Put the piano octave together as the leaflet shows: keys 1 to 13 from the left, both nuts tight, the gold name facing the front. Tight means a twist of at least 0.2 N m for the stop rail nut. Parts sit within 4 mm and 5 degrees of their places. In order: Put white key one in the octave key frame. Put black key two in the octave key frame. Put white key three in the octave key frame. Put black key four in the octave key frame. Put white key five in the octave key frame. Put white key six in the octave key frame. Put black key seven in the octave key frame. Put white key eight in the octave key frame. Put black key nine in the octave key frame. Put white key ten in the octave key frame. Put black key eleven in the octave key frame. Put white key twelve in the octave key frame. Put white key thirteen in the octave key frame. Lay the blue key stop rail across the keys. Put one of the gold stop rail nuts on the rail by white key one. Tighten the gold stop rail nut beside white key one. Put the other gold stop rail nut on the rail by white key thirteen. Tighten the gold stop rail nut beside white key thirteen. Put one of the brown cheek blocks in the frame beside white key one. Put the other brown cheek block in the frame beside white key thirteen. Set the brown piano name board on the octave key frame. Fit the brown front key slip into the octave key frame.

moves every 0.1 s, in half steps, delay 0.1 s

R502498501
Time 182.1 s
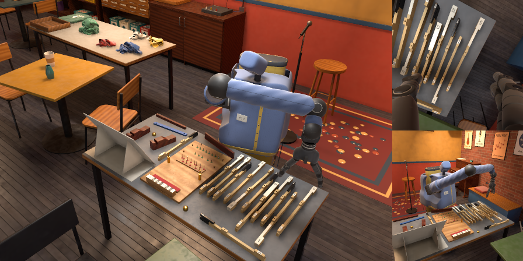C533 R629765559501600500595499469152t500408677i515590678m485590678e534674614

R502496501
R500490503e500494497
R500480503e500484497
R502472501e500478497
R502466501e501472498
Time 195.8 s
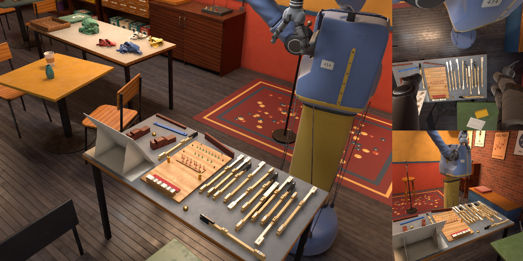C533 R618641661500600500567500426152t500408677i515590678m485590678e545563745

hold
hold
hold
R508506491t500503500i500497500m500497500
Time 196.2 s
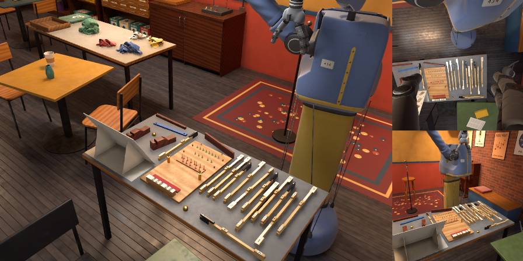C533 R617641661500600500567500426152t500408677i515590678m485590678e544562745

R511518472500498500500t500512500i500488500m500488500
R515538447500496500500t500512500
R519556426500496500500t500510499i500490499m500490499e493494423
R522566413500496500500t500507499i500490499m500490499e498494405
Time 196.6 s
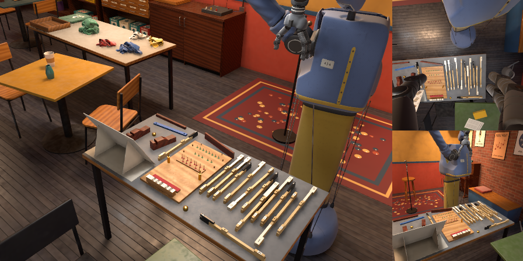C533 R619647653500600501568500427136t500420677i515578678m485578678e544561737

R526572406497494500500t500506500i500489500m500489500e498500392
R525582410497494500500t500506500i500488500m500488500e497510391
R520590422497494500500t500507500i500487500m500487500e494520394
R515600434496496499500t500507500i500488500m500488500e488532397
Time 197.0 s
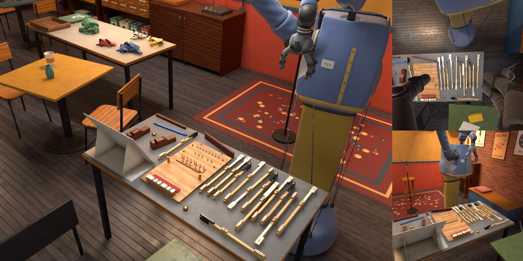C533 R623665633500600502571502430114t500428677i515565678m485565678e546558711

R513606442496496499500t500508500i500488500m500488500e485540402
R512610452496496499500t500508500i500488500m500488500e488546404
R513614458494496500500t500509500i500488500m500488500e490552404
R516616463t500510500i500488500m500488500e490560404
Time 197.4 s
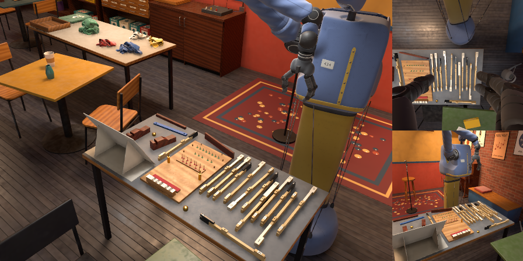C533 R625690620500600502573501432089t500438677i515549678m485549678e545565686

R516616466497498500500t500510500i500488500m500488500e492566406
R516618466t500510500i500488500m500488500e495572405
R516618466497498500500t500511500i500488500m500488500e496578407
R515616465497498500500t500512500i500488500m500488500e499582412
